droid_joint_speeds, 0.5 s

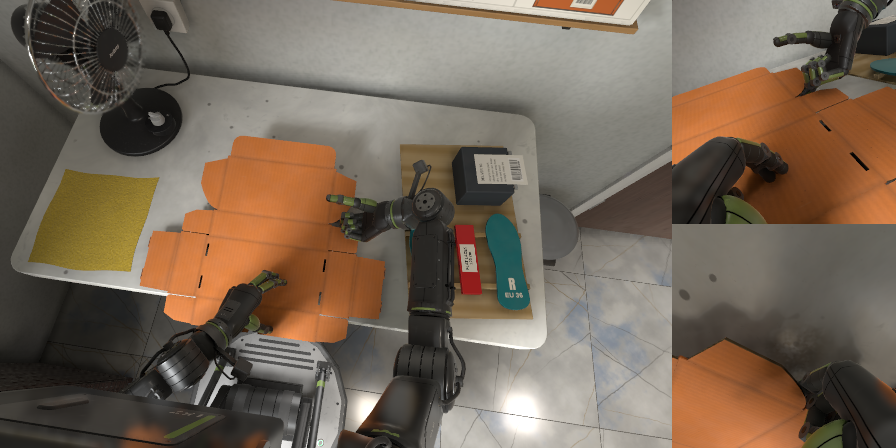R joints 21 22 -9 71 76 -89 94, 476 -145 79, 3 100 -1, -4 -1 -100, 62, tips 15 -5 124, 15 99 125, 6 44 75, -10 40 66, -22 39 60. L joints -24 11 -44 115 -31 -39 56, 263 -47 19, 17 -43 -89, -97 7 -22, 88, tips 15 5 125, 24 -98 125, 6 -99 124, -10 -40 66, -22 -39 60. Torso joints 455. Base. Camera 173 -187 809, 35 4 -94, 14 -99 1

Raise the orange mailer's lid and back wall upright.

[-0.21, 0.02, 0.08, 0.27, -0.01, 0.17, -0.18, 0.36, 0.000, 0.000, 0.000, 0.000, 0.000, 0.000, 0.000, 0.000, 0.000, 0.000, 0.000, 0.000, 0.000, 0.000, 0.000, 0.23, 0.00, -0.02, 0.01, 0.52, -0.45, -0.15, 0.09, 0.000, 0.000, 0.000, 0.000, 0.000, 0.000, 0.000, 0.000, 0.000, 0.000, 0.000, 0.000, 0.000, 0.000, 0.000, 0.000, 0.000, 0.000, 0.000]
